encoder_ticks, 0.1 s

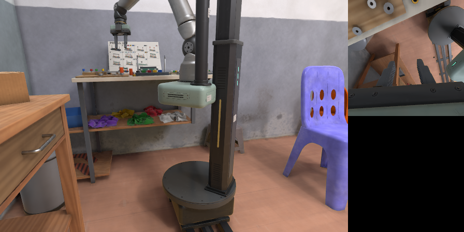R joints 2 18 0 94 13 76 -124, 512 29 984, -13 22 -97, -89 -46 2, 44. Torso joints 401. Base. Camera -402 906 876, 51 -82 -26, -85 -52 -1
2069,2254,2043,3119,2192,2917,642,44,401,0,0,2048

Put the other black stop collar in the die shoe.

2017,2197,2051,3207,2183,2849,764,44,401,0,0,2048
